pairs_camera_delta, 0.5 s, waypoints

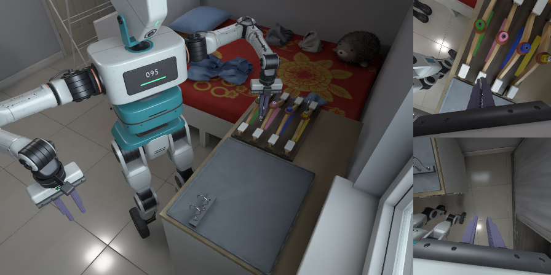R -391 223 842, 2 71 71, -73 49 -47, 26. L 254 -116 1296, 2 72 70, 100 -2 0, 3. Base. Camera 1772, -2 -71 -70

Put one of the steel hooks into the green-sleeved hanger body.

R: position x=+0 y=+0 z=+0 rotation rx=-0.1 ry=+0.0 rz=+0.0 | L: position x=+2 y=-92 z=+73 rotation rx=+0.5 ry=+10.1 rz=+10.0 grip=-3 | base forward=+0 left=+0 turn_left=+0.0
